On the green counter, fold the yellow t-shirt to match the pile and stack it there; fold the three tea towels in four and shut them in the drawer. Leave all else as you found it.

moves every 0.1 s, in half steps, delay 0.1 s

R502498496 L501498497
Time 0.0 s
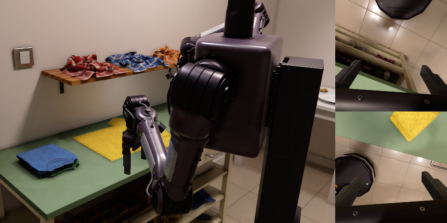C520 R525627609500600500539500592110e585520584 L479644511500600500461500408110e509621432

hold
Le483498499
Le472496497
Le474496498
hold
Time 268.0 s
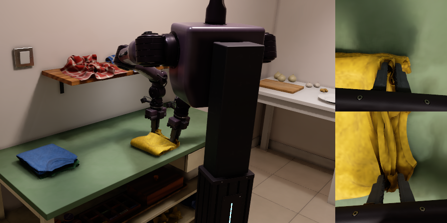C520 R515673633482598509567505574030e592572646 L491673656497600498568504573012e461567602

R510500508 L509498506
R510500508502500499510 L509500506500500500518
R509500506 L509500506
R509500506500500500511 L509500506500500500510
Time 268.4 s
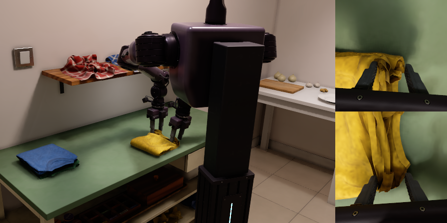C520 R518674635483598509567505574053e594571646 L493673658497600497568504573054e465568603

R508500504 L505500504
R504502502 L503502501
R500502500499500503500 L503502498
R501504497498498504500 L501504497498500504500
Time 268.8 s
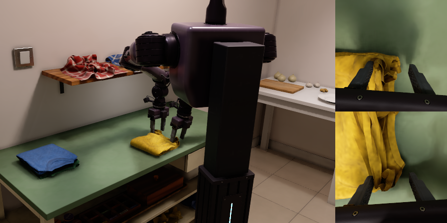C520 R519674637482598509567505574064e596571646 L495674660497600497568504573064e468568604

R501508497498498504500 L499508498496500505500
R500510500498500504500 L501510497496500505500
R500510500498500504500 L499512496496500505500
R499510498498498504500 L499512496496500505500
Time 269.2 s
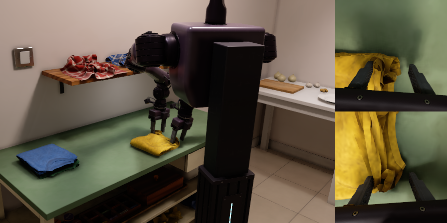C520 R519676637479598507567509574064e598572646 L495676660494600495567508573064e473570605

R498510497498498504500 L499512496498500504500
R499508496498498504500e500500500 L498510497498500504500
R499506496498500504500 L498508497496500505500
R499504498497500502500 L499506496496500505500
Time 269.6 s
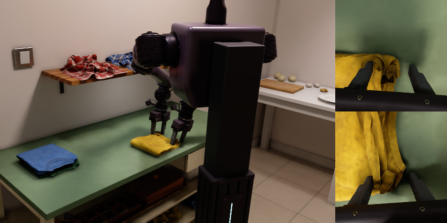C520 R519678637477597505565512575064e599573646 L495679660491599492567512573064e480572605

L498506494499500503500
L498506494
hold
hold
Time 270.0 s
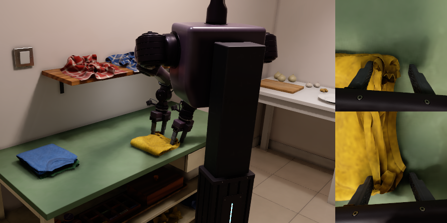C520 R519678637476597504565513575064e599573646 L495679660489599490567515573064e484573605

R497504495499498503494 L497506492499500503494
R496504493498498504487 L493506490498500504488
R492504491495498503500 L492506488495500503500
R491504489493498504481 L490506485493500504481
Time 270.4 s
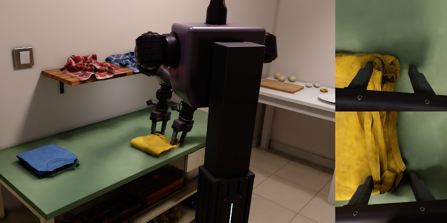C520 R519678636475597504565514575065e600573646 L495679660488599490567515573064e485573605

R490504488494498506500 L488506482
R491502489494500506492 L487504480498500504492
R488504486493498507500 L488504482
R491502489493498507493 L489502483498500501493
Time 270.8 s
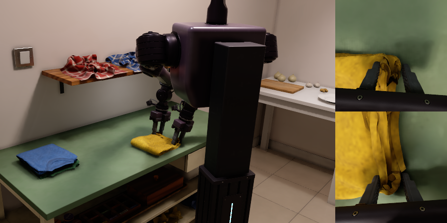C520 R518678635472596500564518575039e601573645 L494679659486598488566518573040e486574605

R487504487 L490502485
R492502491495500503494 L491502487500500500493
R489502491 L491502487
R493500493499500503493 L492502488500500500494
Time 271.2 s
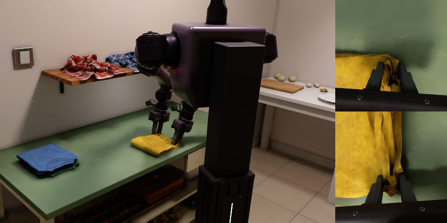C520 R516678634470595497563523575026e601574645 L492679658486598487566519572026e483573605

R491500489 L491502487
R492500491500500500490 L491502487500500500490
R492498491500500500490 L490502485500500500490
R495500492500500500494 L490502485500500500493
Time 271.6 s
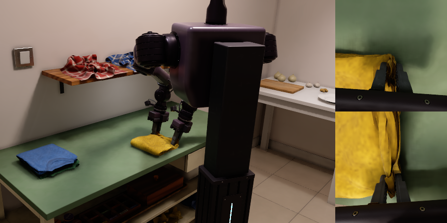C520 R515678632469595496562524575011e601574645 L491678656486598487566519572014e480572605

R495500492500500500494 L492502488500500500493
L493504490500500500495
L493504490500500500495
L495504492500500500495
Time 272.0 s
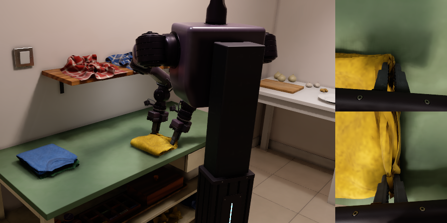C520 R514678632469595497562523575008e600575645 L491678656486598488567519572010e477572605

hold
hold
R501498494501500497500 L496502491500500500500
R501492494504500495500 L495496489502498499500
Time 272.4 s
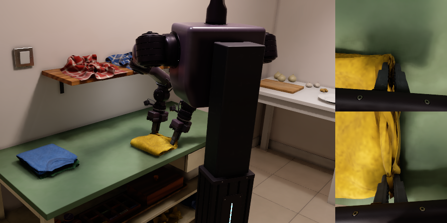C520 R514678632469595497563523575008e600575645 L491678656486598488567518572009e477571605

R498484494505500497500 L492486488502498496500
R497474492505502497500 L492478488502500496500
R497468492507502496500e486482507 L494470487502500496500
R497462492507502496500 L494462487502498496500
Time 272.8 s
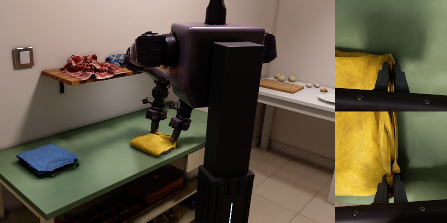C520 R514674631471596501564519575008e599573646 L490674654488599490567516573009e470569604

R497460492506502494500 L494460487502498496500
R497460492506500494500 L494458487502500496500e467470493
R496462491507500496500 L493460486502500496500e471464495
R496462491507500496500 L493460486502498496500e473464496
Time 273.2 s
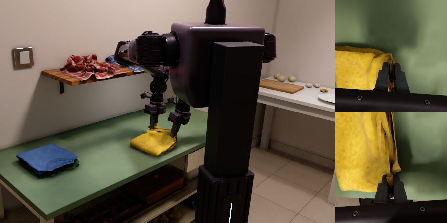C520 R513665630475597505565513575008e597569647 L488665652491599491567512574009e461563603

R497464488505496497500 L493462486504494495500e466474489
R496464486505492497500 L492464481504490495500e463480484
R495464482505490497500 L489464476502488496500e464480481
R495462477505490497500 L489462472502488496500e464474481
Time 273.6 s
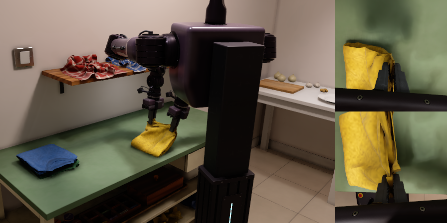C520 R512657627477597508562508578008e593565648 L487657649495600494563508578009e452556600

R495462474505488497500 L487460470504488495500e460466476
R496460476505488497500 L487460466503488493500e458470473
R497462478505488497500 L486462464503488493500
R497464481505490497500 L487464466502488496500
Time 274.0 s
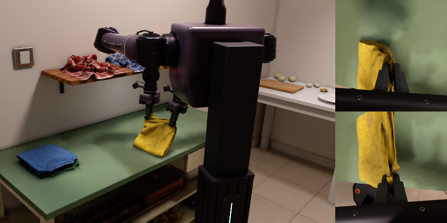C520 R511649622478597510555504583008e589561649 L484649642500600496556504583009e443549594

R497464485505490497500 L486464468502488496500
R499466491506488498500 L487466470504486495500
R499468496506484498500 L489468472504482495500
R501468497507478496500e492472503 L487466473504478492500
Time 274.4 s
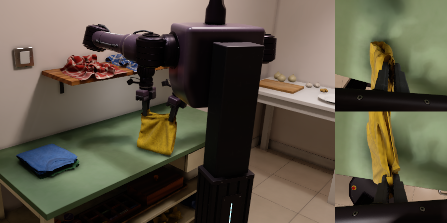C520 R510641620479597512547500588007e586557649 L480641635503600499547499588009e434546585

R500468500507476496500e489454502 L486468471504476492500
R499468503508478497500e491448501 L485470469506476494500
R498468504508478497500e494458499 L486470471506476494500
R498470504506478498500e497472499 L487470473506476491500
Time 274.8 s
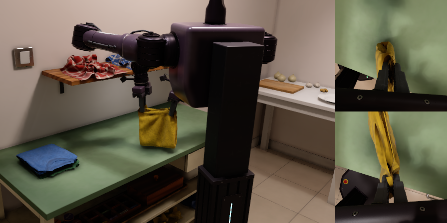C520 R510634620479597513532494595007e583548649 L477635629508600504531494595008e426544575

R496472505506478498500e499474498 L489470476506476491500
R496474505507476496500e492464496 L491474479506476494500
R498478504507476496500e491458494 L496478483506476494500
R497478507506478498500e502464496 L500478488504476492500
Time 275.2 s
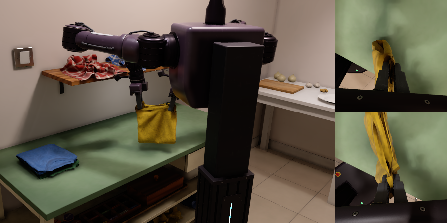C520 R509628621479597514514488598007e582540649 L474629624513599511512488598008e420544563

R497480509506478498500 L504480492506478494500
R500482514507478500500 L507482496505478497500
R500482522506478501500 L508482497505478497500
R501482528506480501500 L508482497506478498500
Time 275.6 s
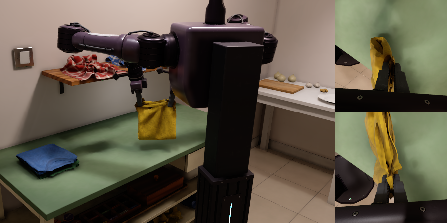C520 R508624624477596515497484599007e583534648 L474625623514598517495484599008e417544557

R501482531506480501500 L508484497506478498500
R503484529506478501500 L505484497508478497500
R503488529506478498500 L505486497507478496500
R503490527506480498500e521506503 L505488497505478497500
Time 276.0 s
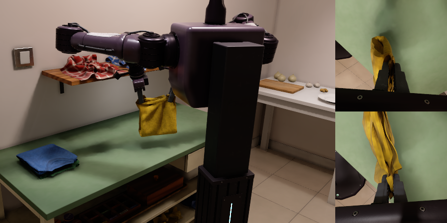C520 R507621631474595515482480596007e589532648 L475621623513596524478479595008e416544554

R503492519506480501500e520504501 L504492499506478498500
R503494512506480501500e517500501 L504494499506478498500
R503496505 L503496498503486498500
R503498501503496501500
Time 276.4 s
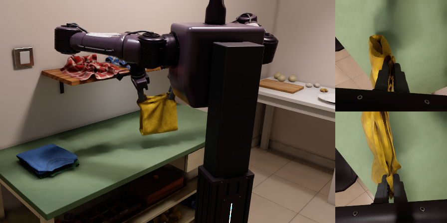C520 R508620635472595515468476592007e593532649 L476620623511595530463476590008e416544552

hold
hold
hold
R503498498
